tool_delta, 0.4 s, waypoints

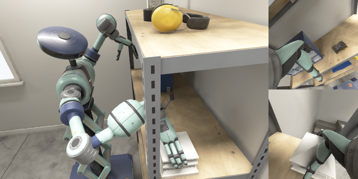R 133 541 439, 39 92 2, 7 -1 -100, 96, tips 14 -36 106, 21 129 107, 4 129 109, -13 131 104. L -68 339 943, 0 100 0, -100 0 -9, 96, tips 15 12 123, 21 -106 124, 4 -106 125, -13 -107 122. Camera 1721, -4 51 86, 100 8 0

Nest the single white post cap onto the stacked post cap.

R504500491500501500500t500497497i500501499m500503498r500500500 L500500500
